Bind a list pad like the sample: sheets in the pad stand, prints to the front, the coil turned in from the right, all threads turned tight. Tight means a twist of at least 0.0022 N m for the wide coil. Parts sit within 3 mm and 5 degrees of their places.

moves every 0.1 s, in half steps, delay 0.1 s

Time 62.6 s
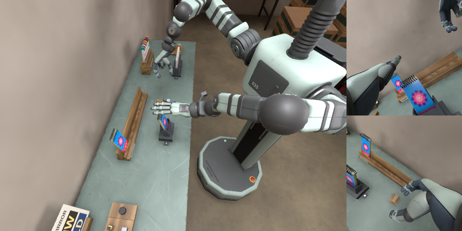C553 R488638414529588463407534509050t513508605i520570605m505571606r492533555e537579482 L497650359451584525587548508025t547413562i522380581m503371586r486382586e561572302

L544498445e531486452
L532498460
L520498473
L510500488
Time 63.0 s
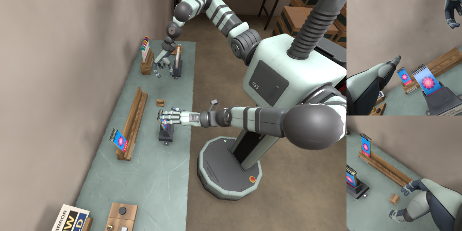C553 R488638414529588463407534509050t513508605i520570605m505571606r492533555e537579482 L504650350451584525587548508025t547413562i522380581m503371586r485381586e567570294

hold
L502498499
hold
hold
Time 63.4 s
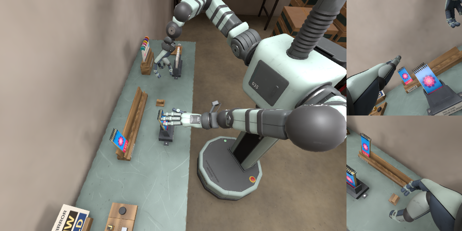C553 R488638414529588463407535509050t513508605i520570605m505571606r492533555e537579482 L504650350452584525587548508025t547413562i522380581m503371586r485381586e567570294

hold
hold
hold
hold
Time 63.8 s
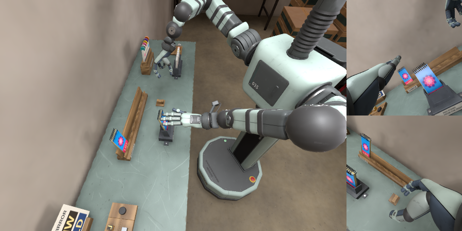C553 R488638414529588463407534509050t513508605i520570605m505571606r492533555e537579482 L504650350452584525587548508025t547413562i522380581m503371586r485381586e567570294

done
